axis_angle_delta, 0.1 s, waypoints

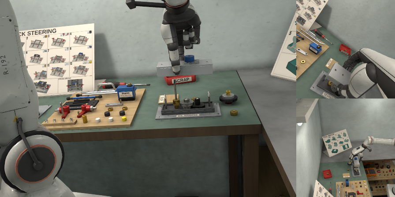R 539 -191 160, 3 0 -100, 98 19 3, 52, tips 21 29 176, 34 102 178, 9 102 178, -15 61 79, -32 59 72. Base. Camera -377 -433 400, 88 33 -34, 31 -94 -11

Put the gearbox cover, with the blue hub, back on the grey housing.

position: 0.0 0.1 -0.8; rotation: 0.03 0.99 0.10 0.9; gripper: 3.7; thumb: 0.3 3.4 -0.9; index: -0.2 -1.7 -0.4; middle: -0.1 -1.6 -0.5; ring: 0.0 0.0 0.0; little: 0.1 0.0 0.0
base: 0.0 0.0 0.0
